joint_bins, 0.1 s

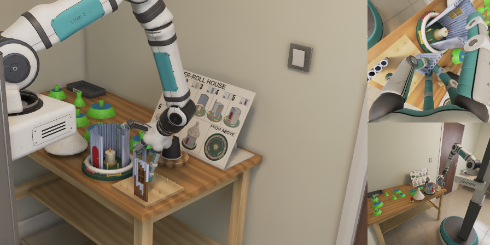R joints 24 55 107 -120 -49 114, 528 -29 131, 13 66 -74, 98 -19 0, 7, tips 0 -11 146, 101 -33 139, 7 9 147, -7 9 147, -97 -32 142. Torso joints 832. Base. Camera -641 -921 840, 78 49 -38, 55 -83 5

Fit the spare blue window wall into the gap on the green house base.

128 126 129 128 128 129 0 128 128 128 126 129 129 128 128 128 128 128 128 129 128 129 128 128 128 128
